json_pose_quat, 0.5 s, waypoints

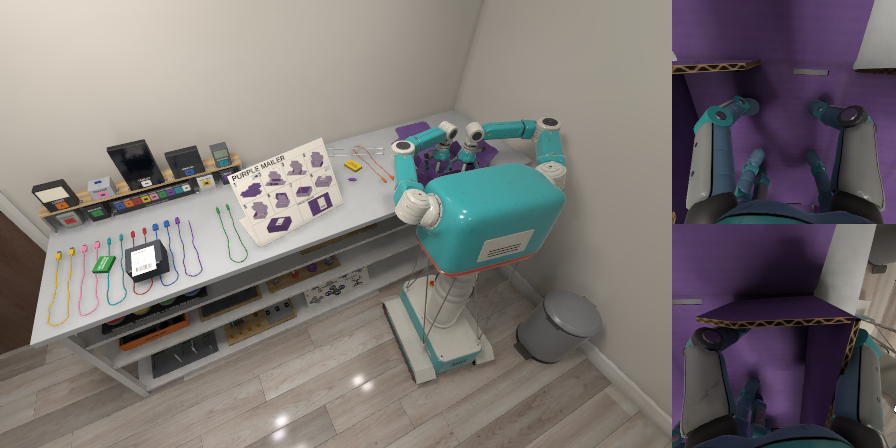R 416 -197 16, -3 0 -100, -79 61 2, 92, tips 0 -53 123, 52 0 123, 0 53 123, -52 0 123. L 469 -88 15, 0 0 -100, 57 82 0, 71, tips 0 42 123, 43 0 123, 0 -42 123, -46 0 123. Base. Camera -615 736 973, 66 -19 -73, -28 -96 0
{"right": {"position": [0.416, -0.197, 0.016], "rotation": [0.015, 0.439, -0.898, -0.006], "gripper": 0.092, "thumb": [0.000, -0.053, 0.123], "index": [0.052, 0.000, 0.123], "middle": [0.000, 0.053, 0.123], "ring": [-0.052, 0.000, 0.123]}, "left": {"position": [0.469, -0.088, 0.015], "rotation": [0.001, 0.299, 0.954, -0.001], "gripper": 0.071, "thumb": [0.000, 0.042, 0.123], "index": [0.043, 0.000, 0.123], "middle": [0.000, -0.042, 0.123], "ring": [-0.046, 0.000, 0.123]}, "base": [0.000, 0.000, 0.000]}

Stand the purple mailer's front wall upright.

{"right": {"position": [0.419, -0.198, 0.003], "rotation": [0.022, 0.435, -0.900, -0.004], "gripper": 0.077, "thumb": [0.000, -0.052, 0.123], "index": [0.049, 0.000, 0.124], "middle": [0.000, 0.047, 0.124], "ring": [-0.054, 0.000, 0.123]}, "left": {"position": [0.469, -0.088, 0.014], "rotation": [-0.003, 0.304, 0.953, -0.002], "gripper": 0.074, "thumb": [0.000, 0.044, 0.123], "index": [0.058, 0.000, 0.124], "middle": [0.000, -0.044, 0.123], "ring": [-0.046, 0.000, 0.124]}}
